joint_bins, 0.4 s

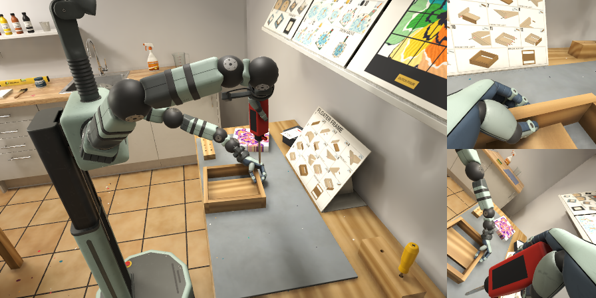R joints 154 43 19 64 17 -82 -93, 516 -350 473, 7 14 -99, 34 93 15, 25, tips -17 18 97, 17 52 103, 6 61 105, -11 60 102. L joints 66 -9 85 21 16 -19 -43, 626 -141 52, -20 -77 -61, -98 17 10, 14, tips 12 -23 104, 19 -49 105, 3 -51 106, -11 -53 102. Torso joints 832. Base. Camera 224 -1018 816, 24 82 -53, 95 -32 -7

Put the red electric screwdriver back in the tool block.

129 128 128 129 128 128 128 33 128 128 128 128 128 128 128 128 128 128 128 128 127 127 127 125 126 125 128 60 128 131 128 128 126 128 128 126 128 128 125 128 128 128 128 128
